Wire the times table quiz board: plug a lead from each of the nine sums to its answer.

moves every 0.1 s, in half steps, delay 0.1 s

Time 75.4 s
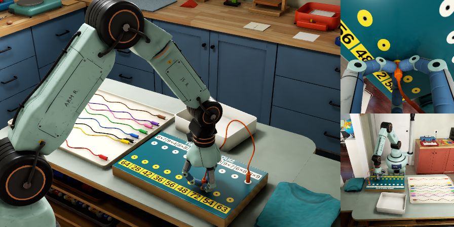C530 R520710510500600500599500486007t500490633i511505634m489506633e469580486

R502518499
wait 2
R500508500
R500500500
R500496500
R500492500
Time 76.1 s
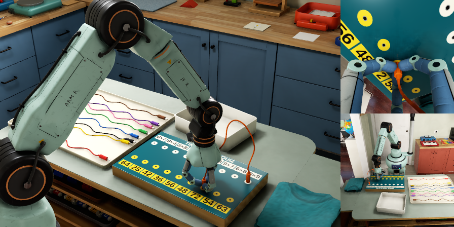C530 R520710510500600500599500486007t500490633i511505634m489506633e469580486

hold
R500492500
hold
hold
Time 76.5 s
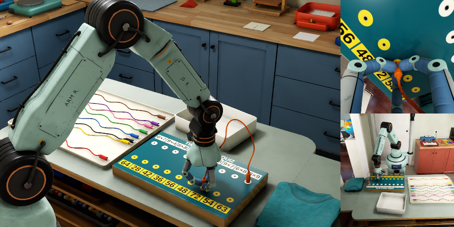C530 R520709510500600500599500486007t500490633i511505634m489506634e469579486

hold
hold
hold
R500496500
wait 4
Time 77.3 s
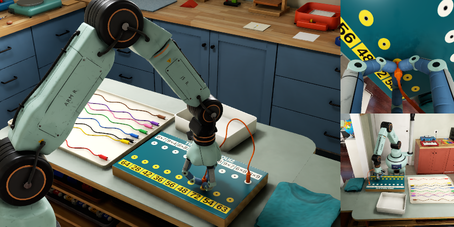C530 R520709510500600500599500486007t500490633i511505634m489506634e468579486

R499500498
R499498498
R499494498
R500492500
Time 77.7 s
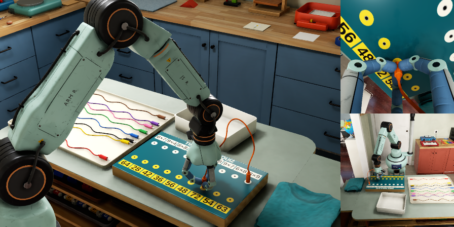C530 R520708510500600500599500486007t500490633i511505634m489506634e468579486

hold
R500496500
hold
hold
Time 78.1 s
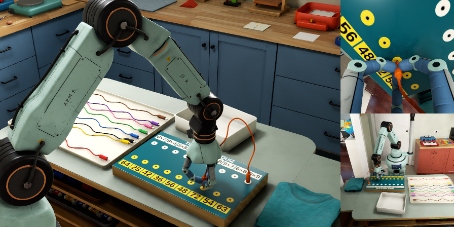C530 R520707510500600500599500486007t500490633i511505634m489506634e468578485

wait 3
R499506498
R499510498
R500514500
R500514500
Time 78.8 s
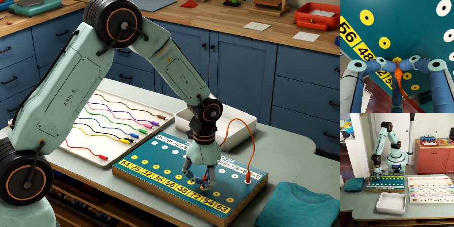C530 R520708510500600500599500486007t500490633i511505634m489506634e468579485

R500516500
R500518500
R500520500
R500518500
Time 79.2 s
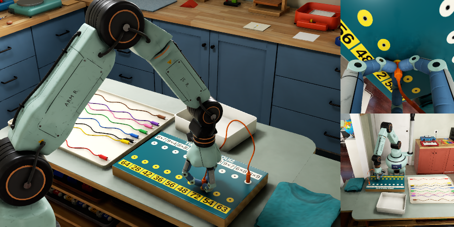C530 R520710510500600500599500486007t500490633i511505634m489506633e469580486

hold
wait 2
R500510500
R499502498
R499498498
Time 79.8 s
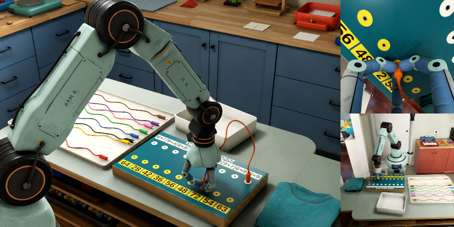C530 R520710510500600500599500486007t500490633i511505634m489506633e469580486

R500494500
hold
hold
R500494500
R500492500
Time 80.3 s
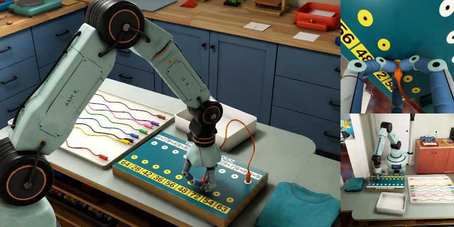C530 R520710510500600500599500486007t500490633i511505634m489506634e469580486

hold
Ri472485470m527485471
hold
hold
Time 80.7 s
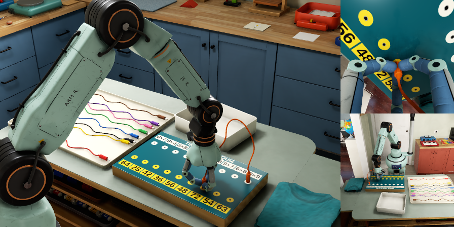C530 R520709510500600500599500486007t500490633i511505634m489506634e469579486

hold
R499500498t500513490i481490484m519490485
R499504498t500502499i496498498m504498498
Rt500498500i501501500m499501500
Rt500496500i503502500m497502500
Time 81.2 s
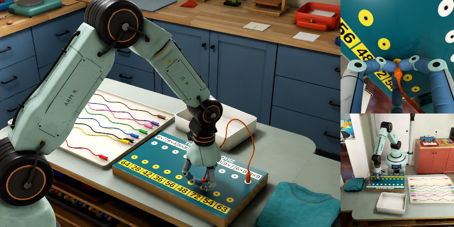C530 R520709510500600500599500486008t500489633i511505634m489506634e469579486

R500502500t500494499i505504499m495503499
R500500500t500494499m496503499
R500498500t500497500i502502499m499501500
R500498500t500506500i494498499m505498500
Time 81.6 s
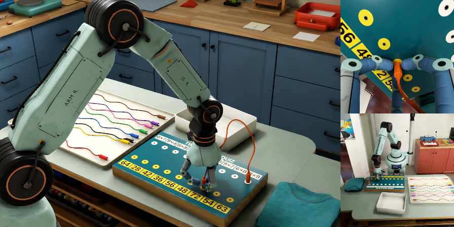C530 R520709510500600500599500486019t500483633i516508633m484508633e469579486

Rt500506500i494498499
Rt500505499i495498499m505497499
Rt500502500i499500500m501499499
Rt500507495i490494492m511494492
Rt500514489i481489483m520489482
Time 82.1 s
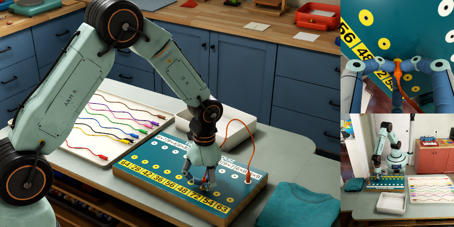C530 R520709510500600500599500486010t500488633i512507633m488507633e469579486

Rt500519484i475485474m525486474
Rt500518485i476486475
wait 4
R500496500
hold
hold
hold
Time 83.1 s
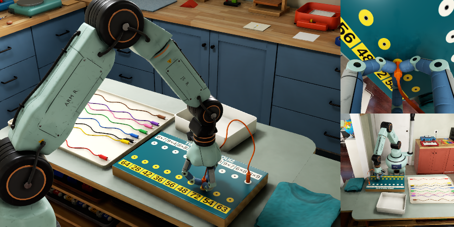C530 R520709510500600500599500486007t500490632i511506632m489506632e469579486

hold
R500492500
R503488501
R503486501
R501490502
hold
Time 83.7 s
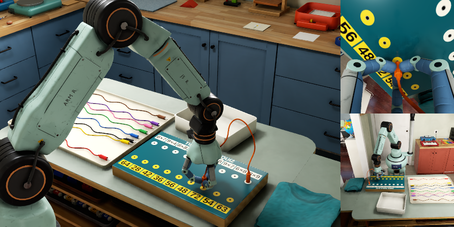C530 R520707510500600500599500486007t500490632i511506632m489506632e468579485

R502498499t500519484i475486474m525486474
hold
hold
hold
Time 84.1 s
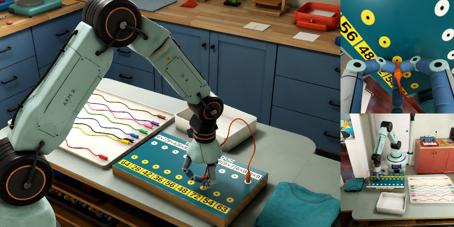C530 R521707510500600500599500486007t500490632i511506632m489506632e468578485

hold
R501502502
R501506502
R500512500
R500516500
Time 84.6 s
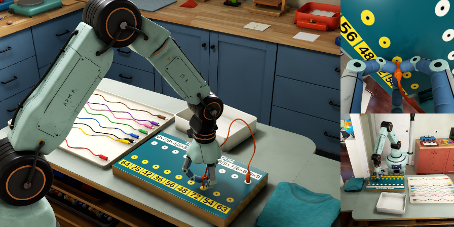C530 R520707510500600500599500486007t500490632i511506632m489506632e468578485

R501516502
R503516501
R502518499
R503522501
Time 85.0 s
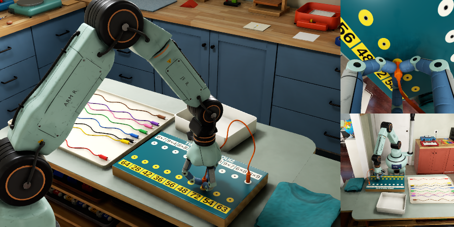C530 R520710510500600500599500486007t500490632i511506632m489506632e469580486

R503520501
R503518501
hold
R503518501
hold
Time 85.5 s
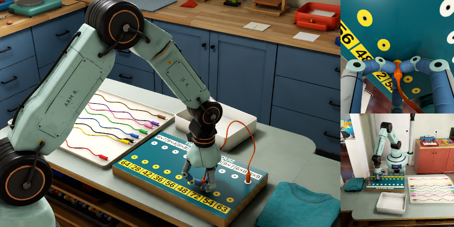C530 R520710510500600500599500486008t500489631i511506631m489506632e469580486

R503516501
R502508499
R500500500
R500496500
R500492500
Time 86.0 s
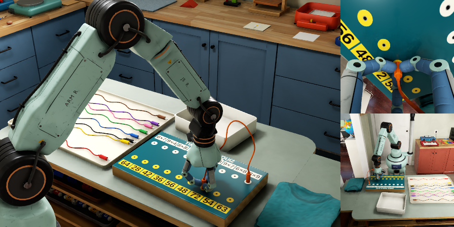C530 R520710510500600500599500486007t500490632i511506632m489506632e469580486

hold
hold
hold
R500494500
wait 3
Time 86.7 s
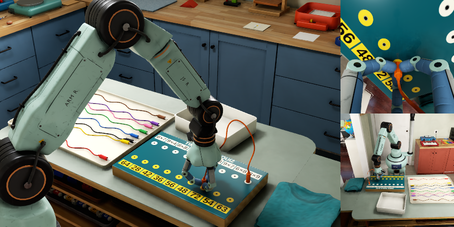C530 R520710510500600500599500486007t500490632i511506632m489506632e469579486

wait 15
R500496500
R500494500
R500490500
R502488499
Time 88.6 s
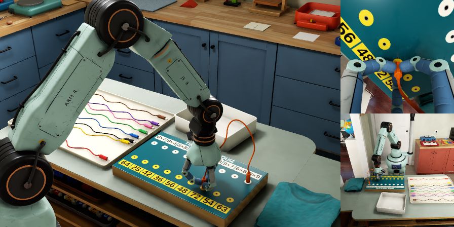C530 R520709510500600500599500486007t500490632i511506632m489506633e468579486

R502490499
hold
R500498500
hold
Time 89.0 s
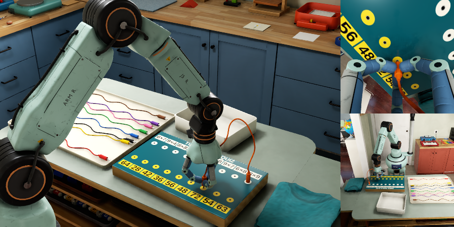C530 R520707510500600500599500486007t500490632i511506632m489506632e468578485

hold
hold
hold
hold
R500502500
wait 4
R500502500
R501506502
R500510500
